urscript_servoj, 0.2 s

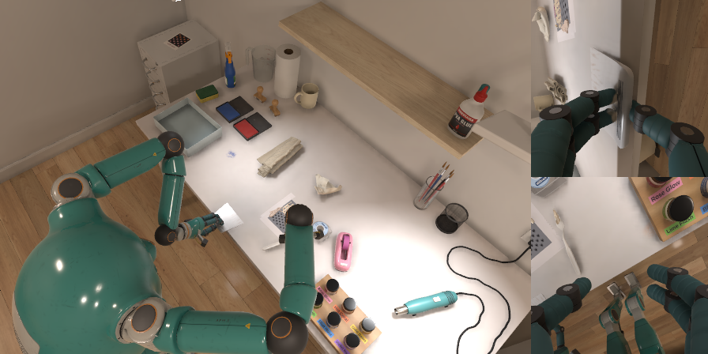R joints 126 78 -95 102 -72 83 -13, 509 -259 193, 0 0 -100, -50 -87 0, 57, tips 0 -38 146, 12 36 147, -12 36 147. L joints 111 29 -122 131 -163 100 -37, 433 59 7, 82 -4 -57, -57 3 -82, 4, tips 0 11 145, 12 -10 146, -12 -10 147. Torso joints 402. Base. Camera 124 -557 1305, 37 42 -82, 77 -63 3
servoj([2.1966, 1.3683, -1.6551, 1.7793, -1.2562, 1.4533, -0.2230]) # right
rq_move(140) # right
set_thumb([0.000, -0.038, 0.146]) # right
set_index([0.012, 0.036, 0.147]) # right
set_middle([-0.012, 0.036, 0.147]) # right
servoj([1.9333, 0.5077, -2.1259, 2.2945, -2.8423, 1.7461, -0.6432]) # left
rq_move(248) # left
set_thumb([0.000, 0.011, 0.145]) # left
set_index([0.012, -0.010, 0.146]) # left
set_middle([-0.012, -0.010, 0.147]) # left
set_torso([0.402])
set_base([0.000, 0.000, 0.0000])

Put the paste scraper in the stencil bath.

servoj([2.2013, 1.3701, -1.6530, 1.7783, -1.2547, 1.4574, -0.2237]) # right
rq_move(139) # right
servoj([1.9639, 0.5081, -2.1295, 2.3086, -2.8183, 1.7381, -0.6302]) # left
rq_move(255) # left
set_thumb([0.000, -0.019, 0.126]) # left
set_index([0.012, 0.013, 0.134]) # left
set_middle([-0.012, 0.016, 0.134]) # left
set_torso([0.401])
